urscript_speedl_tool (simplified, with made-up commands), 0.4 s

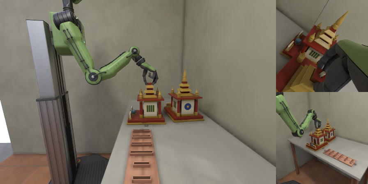R 78 101 833, -1 100 0, 100 1 3, 30, tips 14 21 124, 24 66 125, 7 66 125, -10 43 55. Base. Camera 354, -1 19 98, 100 3 0

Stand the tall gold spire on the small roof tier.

speedl(in_tool([0.024, 0.004, -0.048, 0.07, 0.02, -0.02]), a=5)
rq_move(143)
set_thumb([0.002, -0.002, 0.000])
set_index([0.000, 0.015, 0.000])
set_middle([0.000, 0.020, 0.000])
set_ring([0.000, -0.004, 0.023])
set_base([0.000, 0.000, 0.000])
